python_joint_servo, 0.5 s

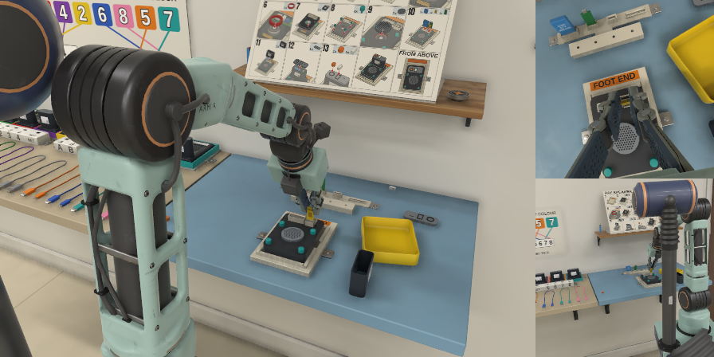R joints -15 -2 -2 119 2 31 -3, 513 113 89, 51 13 -85, 24 -97 -1, 14. Torso joints 143. Base. Camera -148 -317 578, 68 56 -48, 63 -77 -1
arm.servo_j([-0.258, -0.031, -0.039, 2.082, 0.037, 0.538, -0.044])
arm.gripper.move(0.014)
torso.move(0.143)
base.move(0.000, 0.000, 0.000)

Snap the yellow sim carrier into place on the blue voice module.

arm.servo_j([-0.257, -0.015, -0.042, 2.074, 0.050, 0.544, -0.065])
arm.gripper.move(0.000)
